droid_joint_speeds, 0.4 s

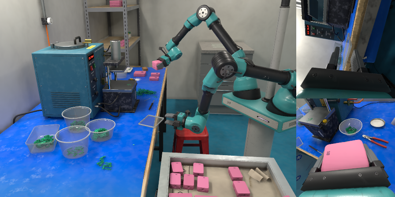R joints 60 20 104 94 43 41, 441 -682 207, 91 -6 -42, -6 -100 1, 81. L joints -21 75 108 -29 -78 76, 636 -164 15, 61 -80 0, 0 0 -100, 34. Camera 1346 1050 710, -40 -84 -37, -90 44 -2

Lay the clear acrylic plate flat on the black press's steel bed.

[0.00, 0.00, 0.00, 0.00, 0.00, 0.00, 0.19, -0.05, 0.12, -0.26, 0.02, 0.13, 0.08, 0.64]
